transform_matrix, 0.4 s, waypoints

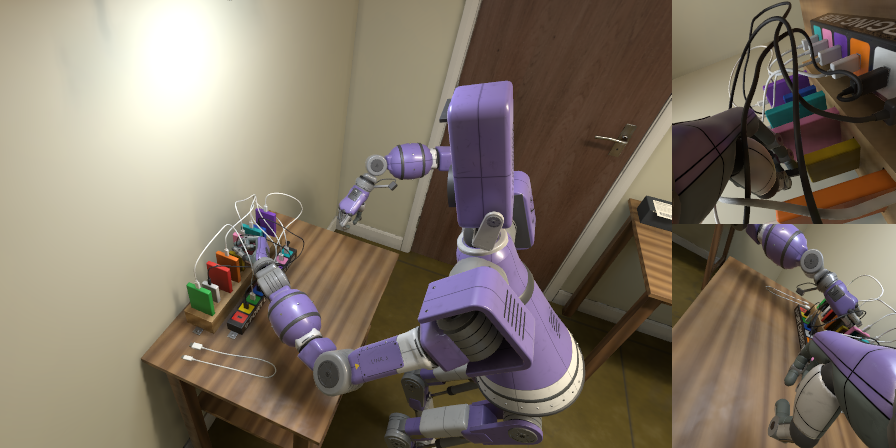R 458 -274 120, 1 3 -100, 34 94 3, 10, tips 17 29 106, 18 64 107, 6 44 74, -10 40 66. L 717 0 144, 97 -3 -25, 0 99 -12, 0, tips 10 -40 124, 25 -53 126, 5 -54 126, -11 -44 56. Base. Camera 174 731 1049, 24 -71 -66, -92 -38 8
right matrix: -0.939 0.343 0.012 0.458 0.343 0.939 0.032 -0.274 -0.001 0.035 -0.999 0.120; gripper: 0.010; thumb: 0.017 0.029 0.106; index: 0.018 0.064 0.107; middle: 0.006 0.044 0.074; ring: -0.010 0.040 0.066
left matrix: -0.251 0.000 0.968 0.717 -0.111 0.993 -0.029 0.000 -0.962 -0.115 -0.249 0.144; gripper: 0.000; thumb: 0.010 -0.040 0.124; index: 0.025 -0.053 0.126; middle: 0.005 -0.054 0.126; ring: -0.011 -0.044 0.056
base: 0.000 0.000 0.000

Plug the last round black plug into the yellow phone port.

right matrix: -0.939 0.343 0.011 0.460 0.343 0.939 0.032 -0.274 0.001 0.033 -0.999 0.119; gripper: 0.011; index: 0.017 0.065 0.107; ring: -0.010 0.041 0.065
left matrix: -0.279 -0.002 0.960 0.717 -0.099 0.995 -0.027 0.005 -0.955 -0.103 -0.278 0.123; thumb: 0.021 -0.083 0.098; index: 0.017 -0.030 0.114; middle: 0.004 -0.031 0.111; ring: -0.011 -0.043 0.056
